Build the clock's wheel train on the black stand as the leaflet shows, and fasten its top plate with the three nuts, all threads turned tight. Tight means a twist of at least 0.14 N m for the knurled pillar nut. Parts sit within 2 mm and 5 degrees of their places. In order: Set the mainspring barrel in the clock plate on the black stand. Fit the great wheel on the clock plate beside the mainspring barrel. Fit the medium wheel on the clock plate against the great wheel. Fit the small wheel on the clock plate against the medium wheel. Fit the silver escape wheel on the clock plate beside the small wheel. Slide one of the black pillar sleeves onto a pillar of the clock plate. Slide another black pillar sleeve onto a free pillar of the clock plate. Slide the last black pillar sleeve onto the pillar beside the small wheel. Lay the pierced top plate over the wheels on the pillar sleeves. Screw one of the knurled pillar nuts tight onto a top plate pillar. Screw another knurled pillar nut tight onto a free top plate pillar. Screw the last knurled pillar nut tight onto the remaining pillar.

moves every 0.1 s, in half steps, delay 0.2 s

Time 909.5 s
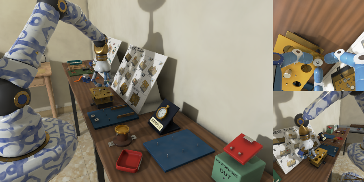C522 R453593495500600500578500562025t500480632i518511632m482511632e429493427

R500500500499386502500
R500500500500388500500
R498500499500388500500
R498500499500388500500
R500500500499388502500
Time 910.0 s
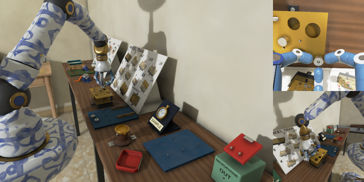C522 R453593495500600500472500596025t500480632i518511632m482511632e436493424

R500498500499386502500e521506494
R500500500500386500500
R500500500500386500500
R501500498500388500500
R500500500500388500500
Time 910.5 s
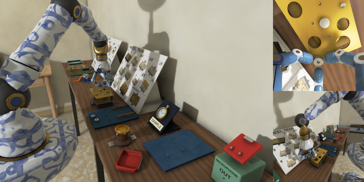C522 R453593495500600500402500520025t500480632i518511632m482511632e443495422

R498500499499386502500
R500500500499386502500
R500500500500396500500
R500500500500436500500
hold
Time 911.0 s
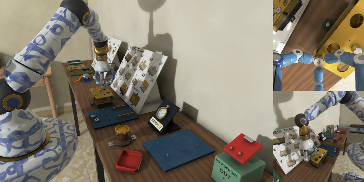C522 R453593495500600500426500433025t500480632i518511632m482511632e450498420

R500500500500496500500
hold
hold
Rt500502500i498498500m502499500
Rt500504500i496497500m504498500
hold
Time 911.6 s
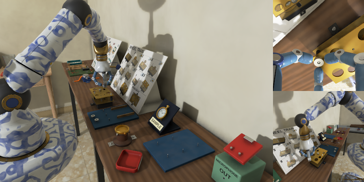C522 R453593495500600500433500426024t500480632i517510632m482510632e451499420

Rt500504500i496498500m504498500
Rt500503500i496498500m504497500
Rt500503501i500500501
Rt500499501i499500500m500499500
R500500500t500501499i496498497m503498498
R500500500500508500500t500502498i494497496m504498497
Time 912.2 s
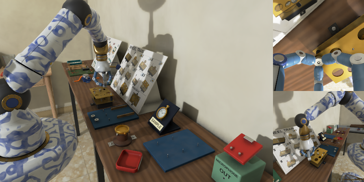C522 R453593495500600500433500426015t500485633i514508633m487508633e451499420

R500500500500548500500
R500498500500590500500t500503498m505497497
R500498500501610498500
R500500500501614498500
R500500500500614500500
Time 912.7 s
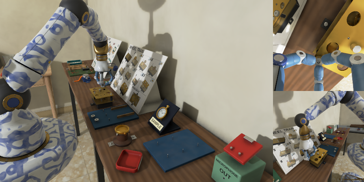C522 R453593495500600500401500484013t500485632i513507632m488508632e447497421

R500500500500614500500
R500500500500614500500
R500500500500614500500
R500500500500612500500
R500500500501612498500
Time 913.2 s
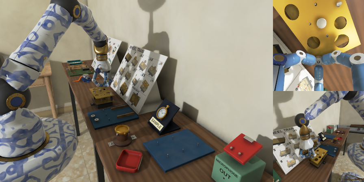C522 R453593495500600500431500572013t500485632i513507632m488508632e440494423

R500500500498614499500
R500500500500614500500
R500500500500612500500
R500500500500612500500
R500500500498614499500
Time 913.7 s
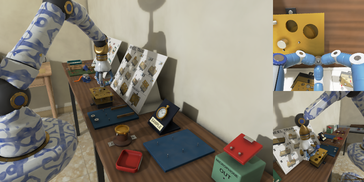C522 R453593495499600500540500591013t500485632i513507632m487507632e433493425

R500500500500614497500
R500500500501614498500
R500500500501614498500
R500500500500612500500
R499500502500612500500
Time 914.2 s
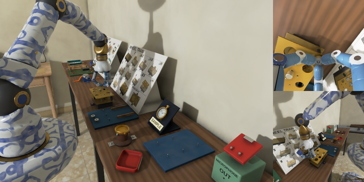C522 R453593495500600500600500508013t500485632i513507632m487507632e426493428

R500500500500614500500
R500500500498614499500
R500500500498614499500
R500502500500614497500
R500502500501614498500
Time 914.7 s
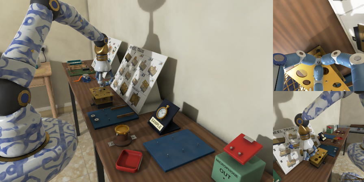C522 R453593495500600500554500416013t500485632i513507632m487508632e419494431

R500502500500612500500
R499502502500612500500
R499500502498606499500e469514516
R500500500498566499500
hold
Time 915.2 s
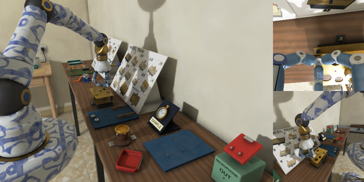C522 R453593495500600500464500407013t500486632i513507632m488508632e412496434

R500502500500502500500
R500502500500500500500
hold
Rt500502499i496498498m504497498
R499500502500498500500t500501499i498499499m501499499
R499502502500490500500t500499500i501500500m499500500
R500502500500454500500t500498500i501501500m499501500
